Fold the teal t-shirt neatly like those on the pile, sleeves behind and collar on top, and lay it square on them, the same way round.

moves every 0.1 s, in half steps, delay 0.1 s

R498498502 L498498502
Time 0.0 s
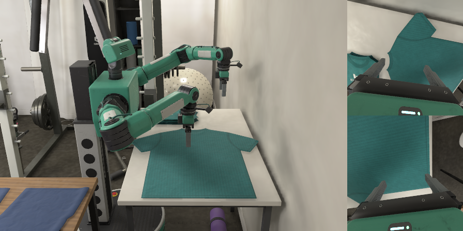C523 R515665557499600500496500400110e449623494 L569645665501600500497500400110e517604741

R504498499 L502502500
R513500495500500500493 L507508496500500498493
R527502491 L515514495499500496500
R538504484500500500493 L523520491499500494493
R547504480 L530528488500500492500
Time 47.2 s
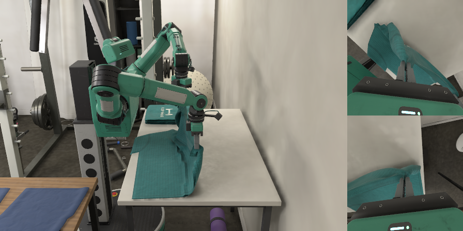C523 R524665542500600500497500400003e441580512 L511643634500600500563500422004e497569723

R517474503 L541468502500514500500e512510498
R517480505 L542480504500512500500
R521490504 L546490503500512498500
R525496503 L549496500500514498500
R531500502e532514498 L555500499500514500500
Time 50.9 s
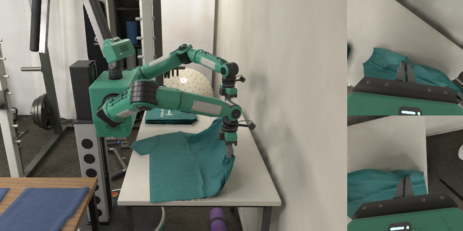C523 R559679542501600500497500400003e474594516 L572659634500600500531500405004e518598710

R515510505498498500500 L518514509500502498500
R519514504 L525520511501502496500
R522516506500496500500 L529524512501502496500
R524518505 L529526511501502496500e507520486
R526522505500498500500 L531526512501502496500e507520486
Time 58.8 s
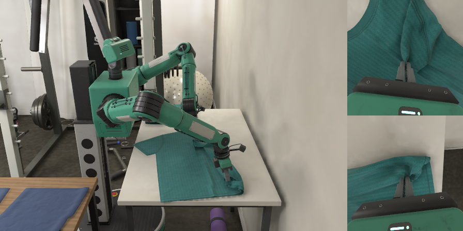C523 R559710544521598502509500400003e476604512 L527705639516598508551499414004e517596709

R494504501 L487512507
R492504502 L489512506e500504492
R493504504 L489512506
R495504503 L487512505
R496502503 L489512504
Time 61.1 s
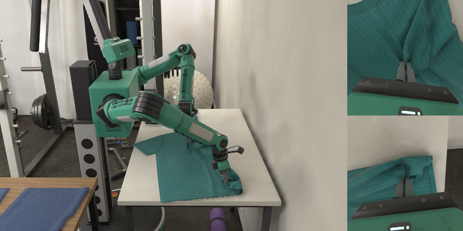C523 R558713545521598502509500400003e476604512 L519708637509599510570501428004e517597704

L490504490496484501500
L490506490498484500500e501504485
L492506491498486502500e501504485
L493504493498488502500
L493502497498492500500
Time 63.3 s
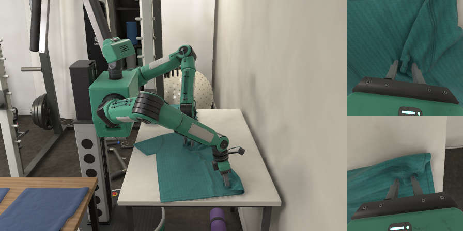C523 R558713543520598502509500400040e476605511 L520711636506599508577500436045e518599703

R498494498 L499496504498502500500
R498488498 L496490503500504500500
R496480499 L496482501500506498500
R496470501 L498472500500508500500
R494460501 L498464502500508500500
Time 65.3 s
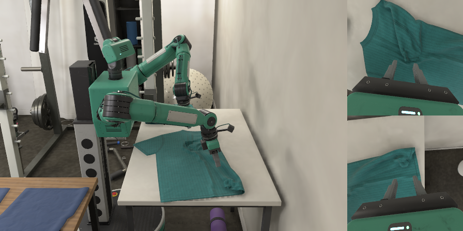C523 R546683538524597502509500400043e451600502 L519683638517599504523500403045e511586718

R498496502 B497498500
B488492500
B476484500
R491496498500500498500 B464476500
L491494498500500498500 B456470500
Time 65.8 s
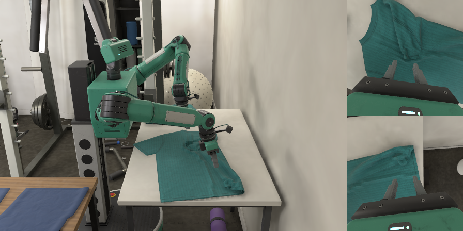C523 R539683534523597502509500400043e441600496 L512684635516599504523500403045e502586712

B451467501
B450467501
B453470500
B461474500
L501500504 B471481500
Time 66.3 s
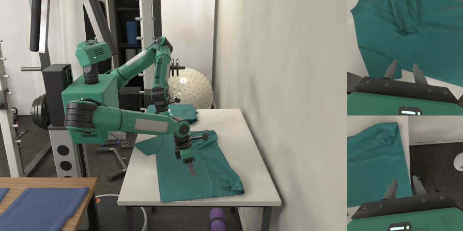C523 R513683518524597502509500400043e417600481 L486683618517598504523500403045e477586697

B483489500
hold
hold
hold
hold
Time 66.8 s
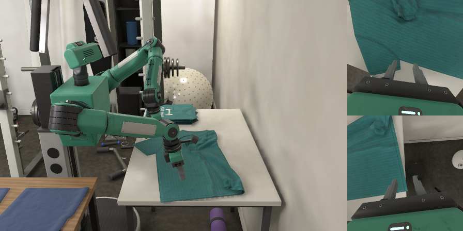C523 R508683515524597502509500400043e413600478 L481683615517598504523500403045e473586695

hold
hold
hold
hold
L498498502
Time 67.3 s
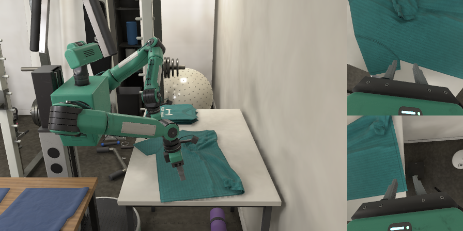C523 R507683514524597502509500400043e413600478 L480683615517598504523500403045e473586694

R496496499
R493496495500502500500
R492496491500506500500
R491496486500508500500
R488494482500510500500e489498498
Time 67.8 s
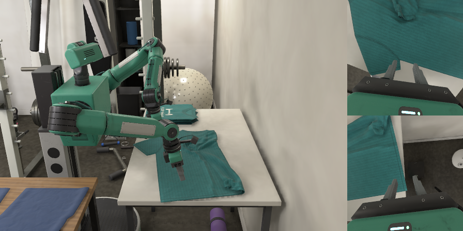C523 R507683513524597501506500400043e411601477 L480683615517598504523500403045e473586694

R485494477502512500500e483496497
R483492475502514500500e481498496
R482494471502518500500e478502494
R479494467502520500500e476504495
R474496464502520500500e472506493
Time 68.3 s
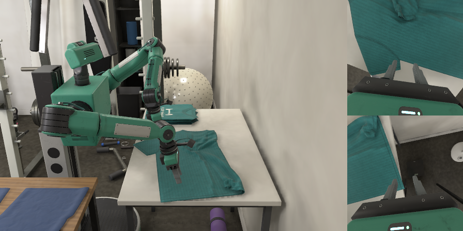C523 R503682505524597500493502400043e404601476 L480683615517598504523500403045e473586694

R472496463502522502500e469508490
R470498463504524501500e470508492
R469500466504526501500
R467502466506526501500
R467504468506526501500
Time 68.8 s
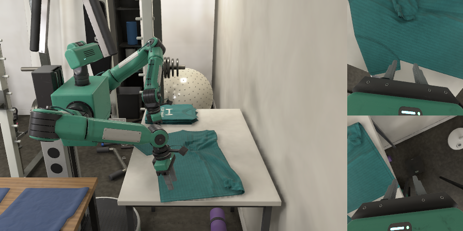C523 R497682496524597499474505404043e397603473 L480683615517598504523500403045e473586694

R465510468508528500500
R466512472509530502500
R465516479511528502500e469526490
R466518484511528504500e471536488
R469522488513528504500e475542487
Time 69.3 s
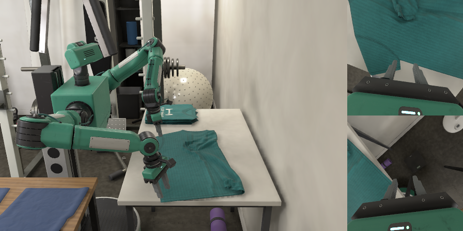C523 R487686488523597501448513415043e385611470 L480683615517598504523500403045e473586694

R472524491513528504500e477544488
R473526499513528504500e484548489
R477530507513526505500e485552489
R482530512513524505500e492552489
R486530519513524505500e498554490
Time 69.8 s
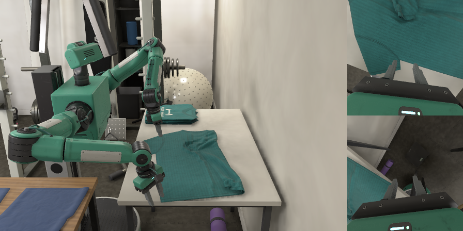C523 R481692486520598507430520431043e380620468 L480683615517598504523500403045e473586694

R489528525514522507500e502550491
R494528530514520507500e509550492
R497528533512520508500e513550493
R502524538512518508500e519546494
R504522540512516508500e523544493
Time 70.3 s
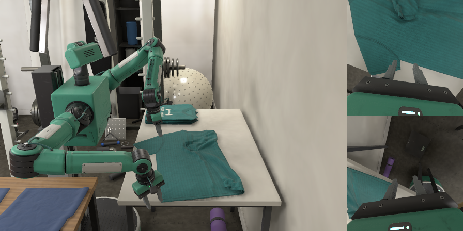C523 R479701494516597516415522451043e381634466 L480683615517598504523500403045e473586694

R506518542510514508500e526536497
R507516545507514507500e532532498
R509514545506512509500
R511510543504510509500
R511506543502510508500e539518500 Le502500498
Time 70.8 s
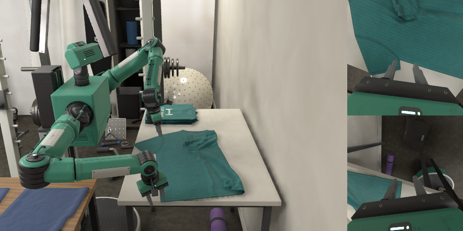C523 R482706505511597521409518464043e389643465 L480683615517598504523500403045e473586695

R510502541502510508500e539510500
R513498542500512508500e543506501
R513498542498510509500e546504503 Le502500498
R511496534495508507500e541500502
R510492529495508505500e537496503
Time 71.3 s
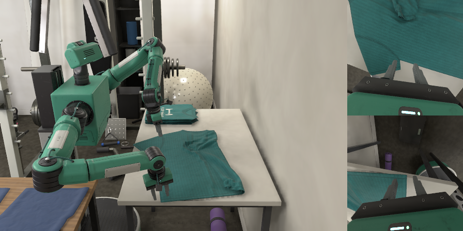C523 R485707514506598520405511472043e398644466 L480683615517598504523500403045e473586694

R507492525495508505500e537492503
R506490521493508506500e535488503
R508488519493508504500e534484505 Le500502498
R507488515493508504500e532484508
R504488511491506504500e528482507 Le500502498
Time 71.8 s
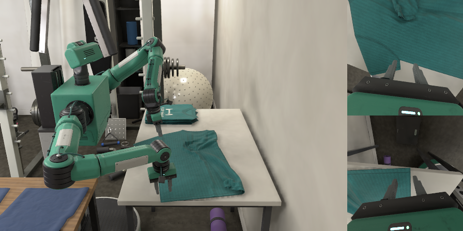C523 R488705520503599514402506479043e406641467 L480683615517598504523500403045e473585694

R504488509491506504500e528484507
R504486507492506502500e524484507
R503486505492508502500e517480505
R501486504492506502500e520480506
R501488504492506502500e517482505 Le506508501
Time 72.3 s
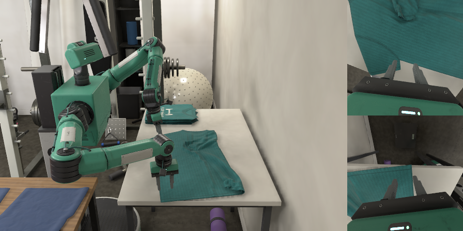C523 R489703521501600506401502485043e411636468 L480683615517598504523500403045e473585694

R500490502494506501500e511484504
R502490500494504501500e509488502
R500490500496504501500e513490505
R500492500496504499500e507488503
hold
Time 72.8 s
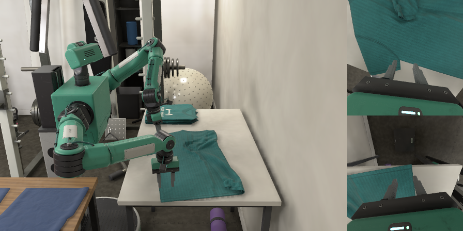C523 R490701521500600501401500489043e413632469 L480683615517598504523500403045e473586694

R498496502498500500500
R498496502
hold
hold
L496500503500502500500
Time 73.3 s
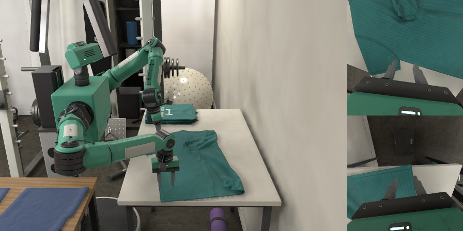C523 R490700521500600500401500490043e414632469 L480683615517598504523500403045e473586694

L495500505500504500500
L493500507500508500500
R498500502 L492502510500512502500
L488504513500516502500
R498502502 L485504515498518502500
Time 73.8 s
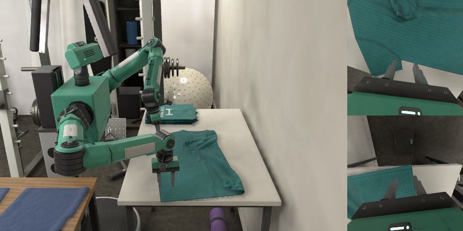C523 R490701521500600500401500490043e414632469 L479684616516599503515501401045e473587697

L483504518499522504500
R498502502500500500497 L484506520501524504500
R498502502 L482508520501528504500e504508520
R498504500 L482508520501530504500
R498504500 L480508522501530504500
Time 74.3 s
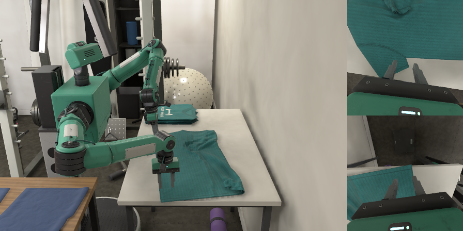C523 R490702521500600500401500490040e414632469 L475686621513599499491501400045e474589703

R498504502 L478508523501530504500
R498504502 L478508523501532504500
R498504502 L478508523501532504497
R498504500 L480510522501532504500
R498504500500500498497 L480510522501532504500e503514524
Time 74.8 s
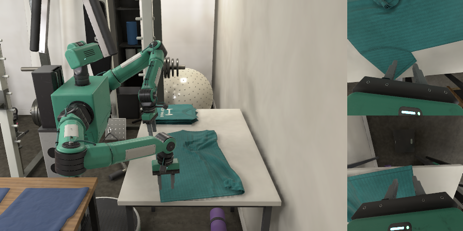C523 R490703521500600500401500490040e414633470 L470688626510599497466501406042e475593709

R498504500 L480510522501530504500e502512520
R496504503 L480510520501528504500e504514518
R498506502 L481510518500526502500e503514516
R498506502 L483510518500526502500e503514514
R498506502 L483510518502524502500
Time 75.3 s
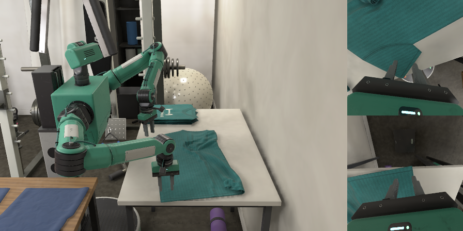C523 R490705521500600500401500490037e414633469 L465692631506600496440500420042e476596715

R498506502 L485512515502524502500
R498506500 L483516516502526502500
R498504500498500500497 L483518518500526502500
R498504502 L483518518500528502500
R498504502 L483520516502530502500
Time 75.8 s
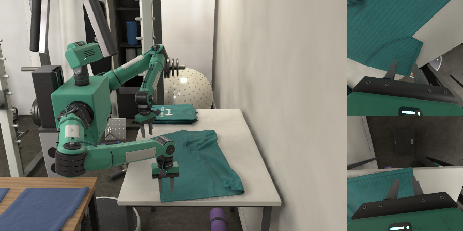C523 R490708521500600500401500490034e415633470 L461696635504600496423500436042e477600718

R498504502 L481520516502530502500
R498504500 L481522516502530502500e504510501
R498504502 L483522516502532502500
R498504502 L483522516502532502500
R498504502 L483522516502530502500
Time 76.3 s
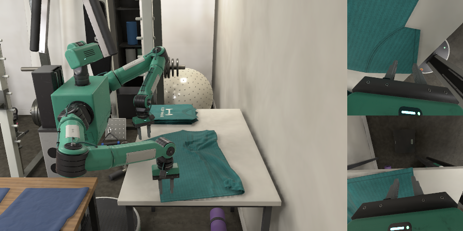C523 R490709521500600500401500490034e415634470 L457702639501600498408500461042e478604718

R498504502 L485522515502528502497
R498502502 L484520513502526500497
R498502500 L486518513502526500500
R498502500 L486518511502524502500
R498502500500502500497 L488516511500520502500
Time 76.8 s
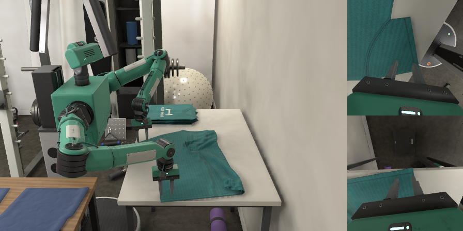C523 R490711521500600500401500490034e415634470 L453708642500600500401500484039e480608718

L490512510500516500500
R498498502 L491510508500514500500
R498498502 L493506506500510500500
L495504503500506500500
hold
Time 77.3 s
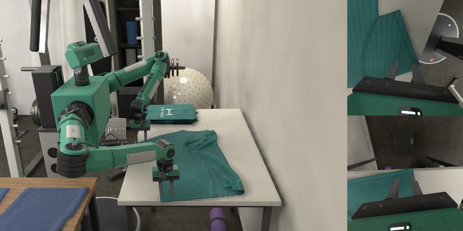C523 R490711521500600500400500490031e416634470 L451710643500600500400500495039e481610718

L498500502
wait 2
R498500502 L498500502
R496506501 L495506503
R492514500 L491514504
R490518500 L488518502
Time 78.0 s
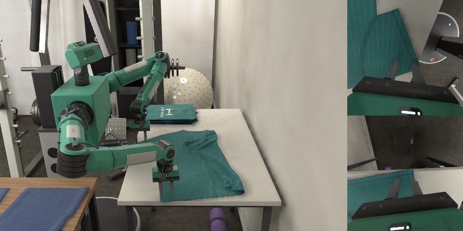C523 R489713521500600500400500490031e415635470 L451712643500600500400500496039e481611717

R490518502 L488516502
R492512502 L493510504
R496506503 L496506503
R498502502 L498504502
R498502502
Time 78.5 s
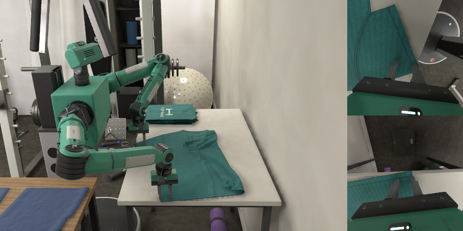C523 R488716521500600500400500490031e415636469 L449714643500600500400500496039e482613716

hold
L498502502
hold
R498502500
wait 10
R498504502500500500495 L498502502502502500494
L500502502
R500502502500500500497 L503504504500500500490
R502502502 L505502503
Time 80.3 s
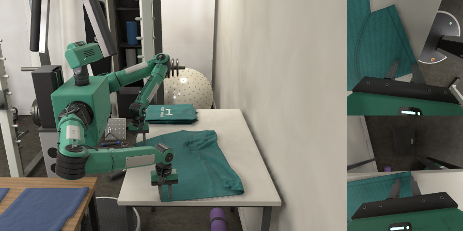C523 R488716521501600500400501490024e415636469 L449714643500600500400500496039e482613716

R502502502500500500495 L507502503500500500490
R504504501 L506504501500500500490
R504502501500500500496 L506502501
L507502503500500500497
R502504502498500502496 L507504503500500500492
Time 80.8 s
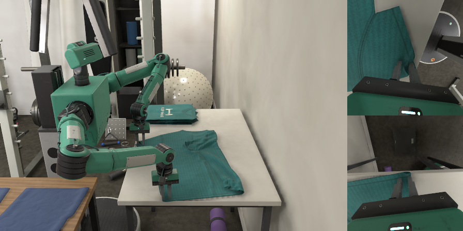C523 R489716521501600500400501490016e416636470 L451714644500600500400500496019e482613717

R504504501 L504502501
R504502501500500500496 L504502501500500500496
R502502502 L506504501
R502504502500500500495 L507502503500500498495
L505502503500500498495
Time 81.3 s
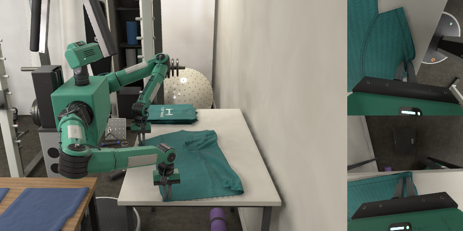C523 R491716521500600500400500490000e417635470 L453714644500600500400500496004e482613718

R502502502 L505504503
hold
hold
R500504502 L500502502502500500490
hold
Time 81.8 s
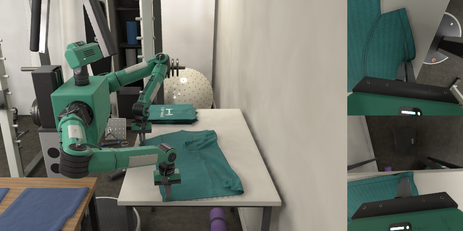C523 R491716521500600500400500490000e418635470 L453714644500600500400500496004e482613718

hold
hold
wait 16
R498496502
R498494502500500500508
R498490502
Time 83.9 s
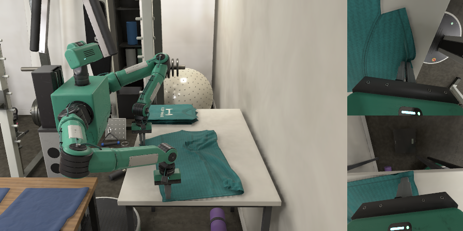C523 R491715521500600500400500490000e418635470 L453714644500600500400500496004e482613718

R498488502500498500514
R498488502
R498492502500500500520
R500494502
R500494502500500500511
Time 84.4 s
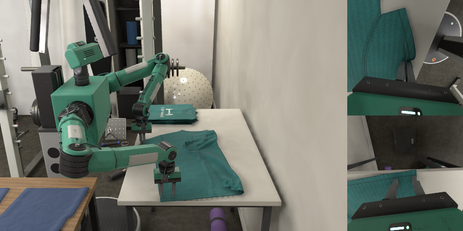C523 R491714521500600500401500490039e418635470 L453714644500600500400500496004e482613718

hold
hold
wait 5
R498502502
R498508502
R498512502
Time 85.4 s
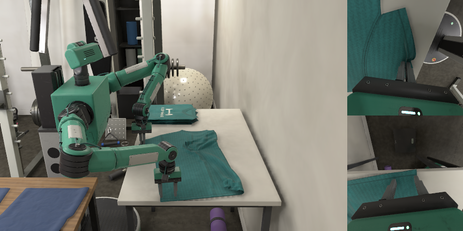C523 R491714522500600500401500490050e418635470 L453714644500600500400500496004e482613718

R498512502
R498510502
R498506500
R498506500
hold
hold
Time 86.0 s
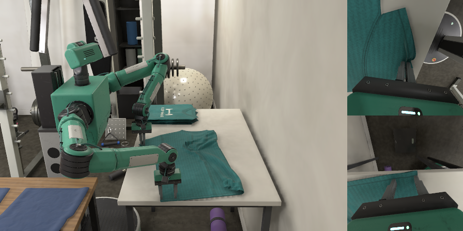C523 R492716522500600500401500489049e418636471 L453714644500600500400500496004e482613718

R498504500
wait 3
R498502502500500500493
R500502502
R502504502500500500496
R502504502
R502504502500500500494
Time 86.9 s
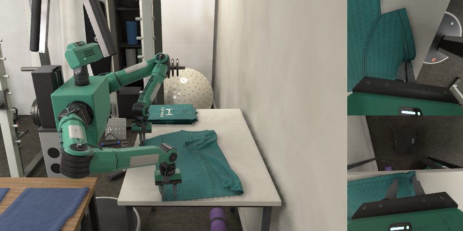C523 R492716522500600500401500489039e419636471 L453714644500600500400500496004e482613718

R505502503
R505504503500500500496
R504504501
R504504501500500500495
R504502501
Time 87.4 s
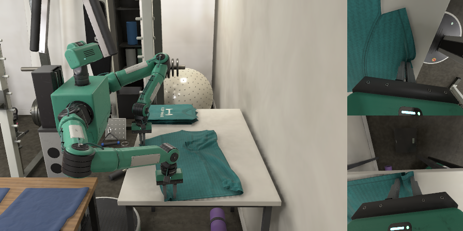C523 R494716522500600500401500489024e420635471 L453714644500600500400500496004e482613718

R504502501500500500495
R504504501
R505504503500500500495
R505504503
R504504501500500500495
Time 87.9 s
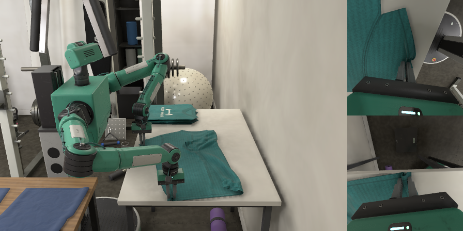C523 R495716522500600500401500489015e421635472 L453714644500600500400500496004e482613718

R504502501
R504504501500500500495
R504504501500500500495
R502504502
R502504502
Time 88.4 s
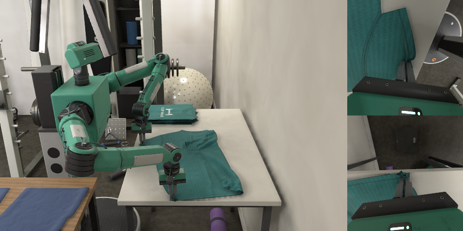C523 R497716522501600501401501489004e422635472 L453714644500600500400500496004e482613718

hold
hold
R498502500
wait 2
R498502500498500502500 L500498502500498500500
R498500500 L502492502
R498496502498502502500 L504482501
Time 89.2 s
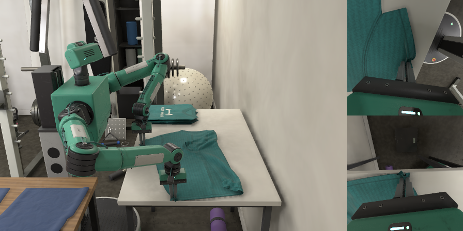C523 R497716522499600500401499489004e423635472 L454714644500600500400500496004e481612718

R498492500499502504500 L504472501
R498488500499500506500 L504464501498498500500
R500486502499500506500 L507462503
R501486504499500506500 L509460502500498500500
R500486502499500506500 L511462502500498500500
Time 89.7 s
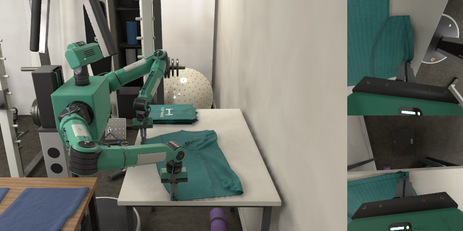C523 R497713522494600499401494490004e425634473 L456705644500600500400500495004e478607722

R500488500500500508500 L515460501500498502500
R500488502498500509500 L519460502499498504500e482478522
R503488504498500511500 L525458503499498504500e483482526
R505486503498500513500 L529458504499500504500e485492527
R505488503499500515500 L534458505500500508500e487498527
